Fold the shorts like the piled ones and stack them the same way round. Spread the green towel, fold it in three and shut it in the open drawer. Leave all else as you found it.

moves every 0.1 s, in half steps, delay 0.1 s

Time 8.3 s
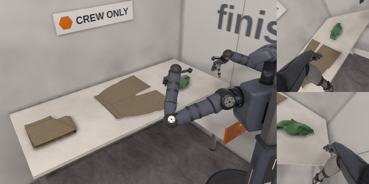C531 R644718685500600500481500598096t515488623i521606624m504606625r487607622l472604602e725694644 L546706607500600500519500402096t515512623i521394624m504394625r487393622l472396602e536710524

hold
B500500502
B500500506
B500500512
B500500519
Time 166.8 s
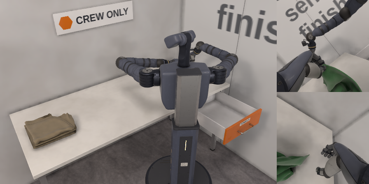C531 R608727751501600495468505594046t515516624i521578625m504577625r487579622l472581609e663683666 L578718708556579525428561468000t517451621i520442625m505446625r487449622l472447609e459680665

L500500500
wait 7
R494506503498490502500i500499500r500499500l500499500
R489514507497482506500t500501500i500499500
R485518508497480508500
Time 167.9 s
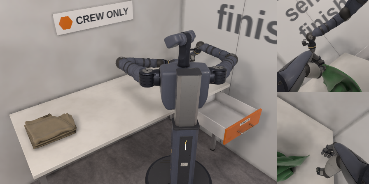C531 R607727751501600495465505593046t515516624i521578625m504577625r487579622l472580609e663683666 L579718708556579524428561468000t517451621i520442625m505446625r487449622l472447609e459680665

R485518508497480508500r500499500l500499500
R487518506497480508500i500499500m500499500
R489518505497480508500i500499500r500499500l500499500
R489520505495480509500t500505500i500498500m500498500
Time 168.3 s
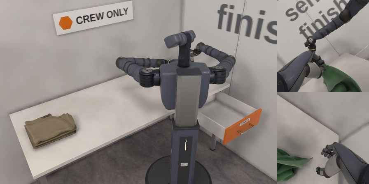C531 R604731752496600492450505587045t515517624i521577625m504577625r487577622l472579609e659687668 L579718708556579524428561468000t517451621i520442625m505446625r487449622l472447609e459680665

R488522503495480509500t499500500i499500500m500499500r500499500l500499500
R490522503497480508500t500504500i500498500m500498500
R490520503497480508500t500499500i500499500m500499500r500499500l500499500
R490520501497482508500
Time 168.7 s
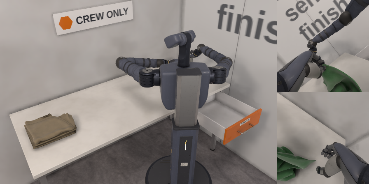C531 R602736753491599487437504578041t515519624i521576625m504575625r487577622l472578609e655691670 L579718709556579524428561468000t517451621i520442625m505446625r487449622l472447609e459680665

R492522499497482508500t500499500r500499500l500499500
R492524499495480509500
R492524499495480507500t500501500r500499500l500499500
R492524499497482506500i500499500
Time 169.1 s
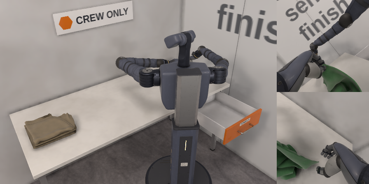C531 R599741753487598483426502567041t515519624i521575625m504575625r487576622l472577609e648694672 L579718708556579524428561468000t517451621i520442625m505446625r487449622l472447609e459680665

R494524499497484506500
R496524497
R495526495
R495528495
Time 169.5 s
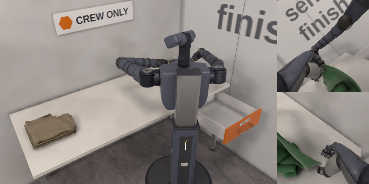C531 R598746753485596479419500559040t515520624i521574625m504575625r488575622l472577609e641696674 L578718709556579524428561468000t517451621i520442625m505446625r487449622l472447609e459680665

R495528495
R495528493500498500500
R495528493e502508496
R495530493
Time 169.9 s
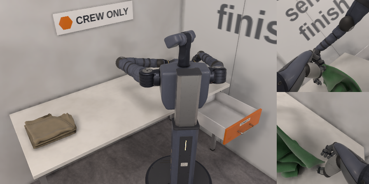C531 R597752751485597479419500558039t515520624i521574625m504575625r488575622l472577609e641699673 L579718708556579524428561468000t517451621i520442625m505446625r487449622l472447609e459680665

R499528492
R499518494
hold
hold
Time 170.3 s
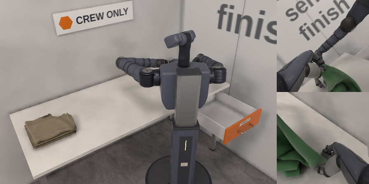C531 R596758750485597479419500558039t515520624i521574625m504575625r488575622l472577609e641702672 L579718708556579524428561468000t517451621i520442625m505446625r487449622l472447609e459680665

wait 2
Rt500503500i500499500m500499500r500497500l500497500
Rt501511498i500495499m500497499
Rt500504500i500498500m500499500
Rt501511498i500494499m500496499r500495500l500495500
Rt499498500i500501500m500500501
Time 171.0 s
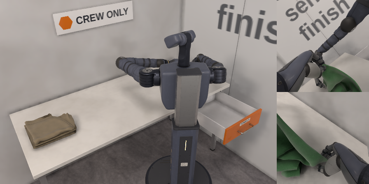C531 R596758750485597479419500558030t516527624i521571625m504573625r488572622l472574609e641702672 L579718708556579524428561468000t517451621i520442625m505446625r487449622l472447609e459680665

Rt500509498i500495499m500497499r500496500l500496500
Rt501517495i500491498m500495499r500497500l500497500
Rt502519494i500489498m500494498
Rt502521491i500488497m500492498r500497500l501498500
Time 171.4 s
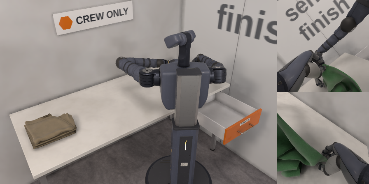C531 R596758750485597479419500558017t516536622i521565624m504569624r488567622l472569609e641702672 L579718708556579524428561468000t517451621i520442625m505446625r487449622l472447609e459680665

Rt501510496i500493498r500497500l501497500
Rt501511496i499492498m500495499r500497500l500497500
Rt501509497r500497500l500497500
Rt502517492i499486496m500494499r500497500l500497500
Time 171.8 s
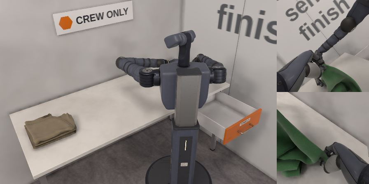C531 R596758750485597479419500558001t517546619i521561623m504563623r488564622l473566609e641702672 L579718708556579524428561468000t517451621i520442625m505446625r487449622l472447609e459680665

Rt502516493r500497500l500497500
Rt503524487i500481493m500491498r500497500l500497500
Rt503523487r500497500l500497500
Rt504527483i499479491m501490496r500497500l500497500
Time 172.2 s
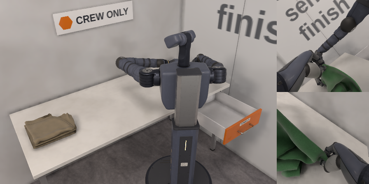C531 R596758750485597479419500558000t517547620i521561624m504561624r488560622l472562609e641702672 L579718708556579524428561468000t517451621i520442625m505446625r487449622l472447609e459680665

Rt503528483i498478491m501490496
Rt504528482m501490496r500498500l500498500
Rt505528482i501477490
Rt506529482i503476490m500489496r500498500l500498500
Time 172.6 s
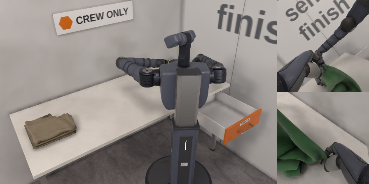C531 R596758750485597479419500558000t515548620i517561625m504559624r488557622l472559609e641702672 L579718708556579524428561468000t517451621i520442625m505446625r487449622l472447609e459680665

hold
Rt503530481i496476490
Rm501489495r500499500l500499500
Ri502475489
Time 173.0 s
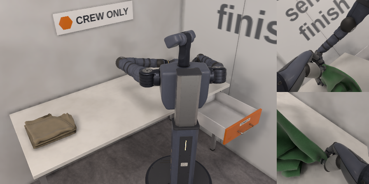C531 R596758750485597479419500558000t515548620i517560625m503559625r488555622l472557609e641702672 L579718708556579524428561468000t517451621i520442625m505446625r487449622l472447609e459680665

Rt506531481i501475489m502488495r500498500l500499500
Rt505531480
Rl500499500
Rt503531479i496474488m500487494l500499500
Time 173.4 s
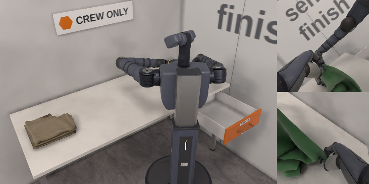C531 R596758750485597479419500558000t518548621i523560626m505559625r488554622l472556609e641702672 L579718708556579524428561468000t517451621i520442625m505446625r487449622l472447609e459680665

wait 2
Rt504532479r500499500
hold
Rl500499500
hold
R500490498502504500500i498473488 L494492499
R503472492502508498500 L479478496
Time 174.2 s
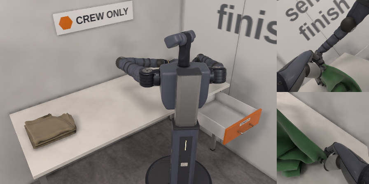C531 R596758750485597479419500559000t517548621i522560626m505558625r488552622l472554609e641702672 L578718708556579524428561468000t517451621i520442625m505446625r487449622l472447609e459680665

R506460485504510498500 L471466495502500498500
R504454483504510498500 L469464494
R504456483504510498500m500487494 L469468496500502500500
R504456485502510500500 L469468496
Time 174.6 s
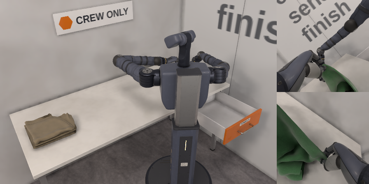C531 R597749747486597482424500564000t516548621i520560626m504558625r488552622l472554609e651700669 L572711708557578525428562469000t517451621i520442625m505446625r487449622l472447609e455674662

R504458485502510500500 L469470498500502498500
R502458484504510498500e535474488 L469470498
R502458482504510498500 L469470498
R502456484502510498500 L471472497500502500500
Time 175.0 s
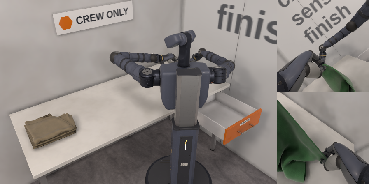C531 R598740744486598486429500570000t516548621i520560626m503558625r488552622l472554609e660696666 L566705707558578524428563469000t517451621i520442625m505446625r487449622l472447609e450666657

R504458483502510498500 L471474497
R502458482502510498500 L472474499
R502458482504510498500 L472474499500502498500
R502456482504512498500 L472476499
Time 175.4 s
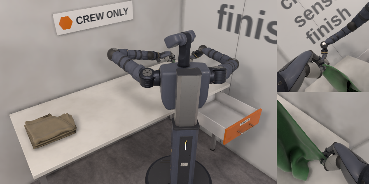C531 R598731740487598489434500576000t516548621i520560626m503558625r488552622l472554609e665691663 L559699707558578524428563470000t517451621i520442625m505446625r487449622l472447609e447658652

R500458480502512498500 L472478501502502500500
R500458480502510498500 L474478501
R500460480504510498500 L474478501
R500460480504510498500 L474480501500502498500
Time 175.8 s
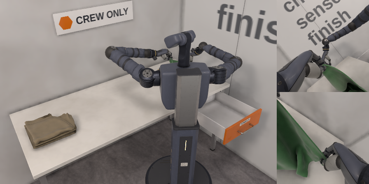C531 R598723736487599492440499580000t516548621i520560626m503558625r488552622l472554609e670687661 L554695707559577524428564472000t517451621i520442625m505446625r487449622l472447609e445652647

R497460476504510498500 L472482501
R497458476504512498500e511472493 L472484501
R497460476502512498500 L474484501500502500500
R497462478502512498500 L474484503
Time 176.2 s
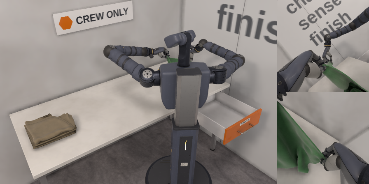C531 R598712731489599497448497586000t516548621i520560626m503558625r488552622l472554609e673682658 L547690707560577523429564472000t517451621i520442625m505446625r487449622l472447609e443648643

R497462476503512496500 L474486505500502498500
R495460476503512496500 L476488503
R493462475504512498500 L474490503502502500500
R493462475504512498500 L474490503502502500500e490506487
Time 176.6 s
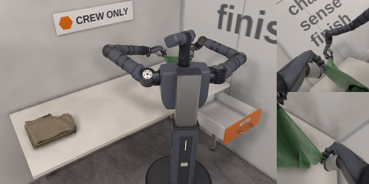C531 R597704726491600500456496590000t516548621i520560626m503558625r488552622l472554609e674677657 L542687708561576522429565474000t517451621i520442625m505446625r487449622l472447609e442646640

R493464475504512498500 L476492503500502498500e488512487
R491464473502512498500e498474500 L476494505e491510489
R489464473502512496500 L477494507e491508491
R489464473503512496500 L478494505502502500500
